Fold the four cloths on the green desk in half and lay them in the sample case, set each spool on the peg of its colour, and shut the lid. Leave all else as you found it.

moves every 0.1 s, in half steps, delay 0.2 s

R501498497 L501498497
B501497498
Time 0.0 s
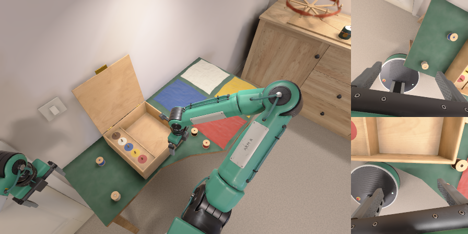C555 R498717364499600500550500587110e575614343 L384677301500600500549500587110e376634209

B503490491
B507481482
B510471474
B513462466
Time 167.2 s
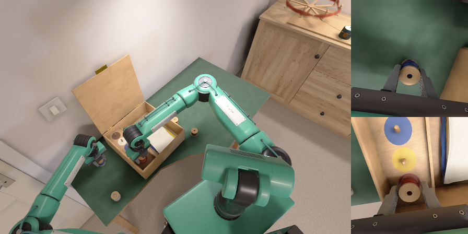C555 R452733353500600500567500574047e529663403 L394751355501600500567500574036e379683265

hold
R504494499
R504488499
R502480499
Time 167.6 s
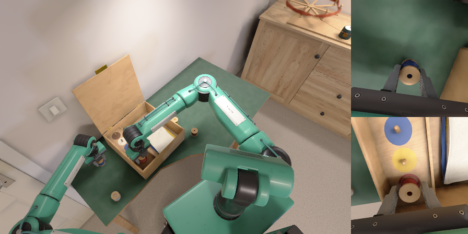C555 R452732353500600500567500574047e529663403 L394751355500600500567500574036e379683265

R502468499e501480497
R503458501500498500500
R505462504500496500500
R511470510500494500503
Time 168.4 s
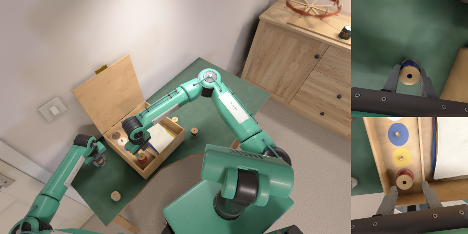C555 R456716359500600500558500581050e535655405 L394751355500600500567500574036e379683265

R532492541499472503500 L503476501
R532498541499472503503e544504519 L502466499
R532500541499472503500 L504456499
R532500541499470503500 L507452500
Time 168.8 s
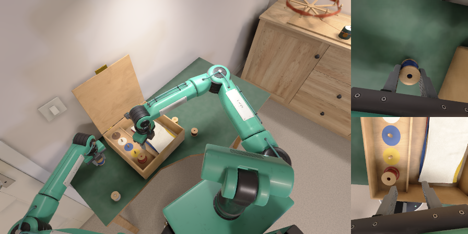C555 R461715367498600499542502591050e545655410 L394746356500600500567500574036e379681265

R530500542499470503500 L508452502
R530500542498470504500 L509452503
R530500542498472504500 L512456504
R530498542499472503500 L514458503
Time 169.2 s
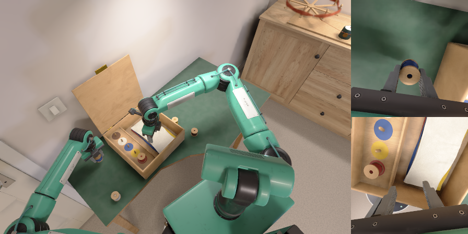C555 R467715377496600497520503598053e556658414 L395736356500600500567500574036e379677265

R529498541499470503503 L518460505
R529500541499470503500 L523462506
R530502542499472503500e540508507 L533462510
R530502542499472503500e539504505 L541464511
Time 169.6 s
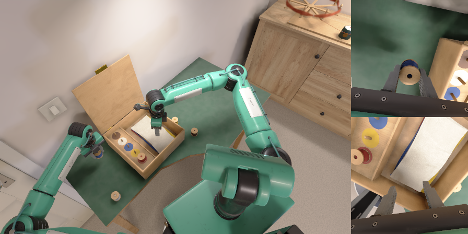C555 R473715386495600495497504600056e565661417 L399727357500600500567500574036e379674267

R530500542499470506500 L545470514
R530500542499470506500 L545474514
R528502544499472503500 L548480514e508486531
R527504542499472503503 L546488513
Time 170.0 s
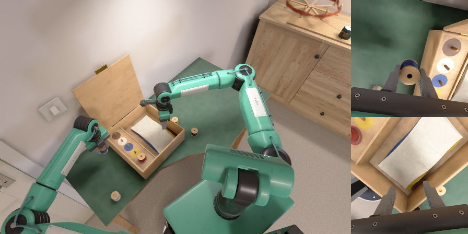C555 R480716396493599493474505597056e575663418 L408721361500600500567500574036e380672272

R527508542501472504500 L545494514
R528516544502470506500 L543498515
R528522544500470507500 L544500516
R530530542499472506500 L546500515
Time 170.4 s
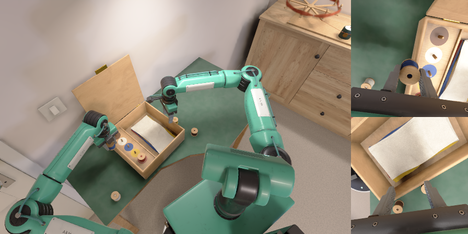C555 R485718406491599491453504588059e583667419 L418720364500600500567500574036e382670279

R527534542499472506500 L543502515
R526536540502472506500 L540502514
R524534537502476506500 L537504512
R521530532501480504500e516514499 L531504511
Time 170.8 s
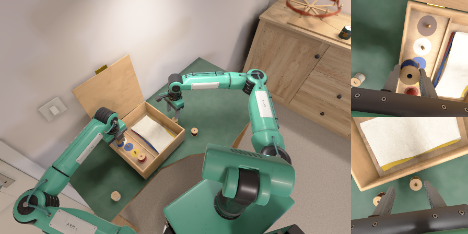C555 R492727417489599488433501574059e591673418 L428720369500600500567500574036e385670286

R514522522499484503500 L522502507
R510512512501490502500 L514500503
R505504504
L502500499
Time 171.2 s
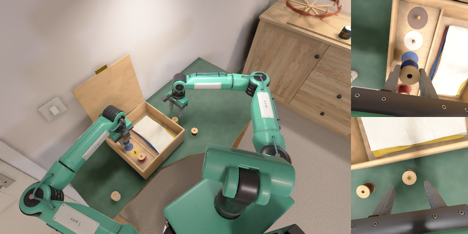C555 R495732422488598487426500567059e594675418 L432721370500600500567500574036e386670290

R501498497500500500500
hold
hold
R499502498 L501500497
R498506497 L501502497
